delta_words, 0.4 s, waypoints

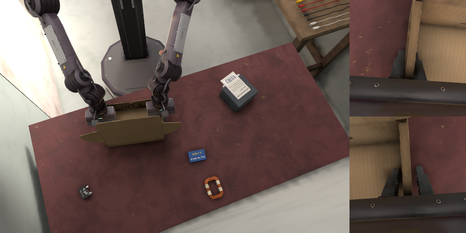R -251 1131 346, 7 92 -40, -99 0 -17, 28. L -15 1133 386, 6 92 -38, -98 -1 -18, 10. Base. Camera 1975, 3 94 35, 100 -3 0

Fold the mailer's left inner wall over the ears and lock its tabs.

R tipnear 1 ccw 1 open 2 L up 2 tipnear 1 ccw 1 open 20 B500500500
